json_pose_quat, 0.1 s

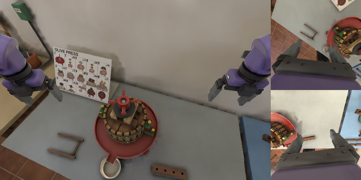R 390 -327 366, 1 -1 -100, -18 -98 1, 94. L 390 330 363, 0 0 -100, 17 -99 0, 94. Base. Head 0 52. Camera 125 0 755, 62 0 -79, 0 -100 0
{"right": {"position": [0.390, -0.327, 0.366], "rotation": [0.005, 0.996, -0.089, 0.005], "gripper": 0.094}, "left": {"position": [0.390, 0.330, 0.363], "rotation": [0.000, -0.996, -0.086, -0.001], "gripper": 0.094}, "base": [0.000, 0.000, 0.000], "head": [0.001, 0.907]}

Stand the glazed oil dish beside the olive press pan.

{"done": true}
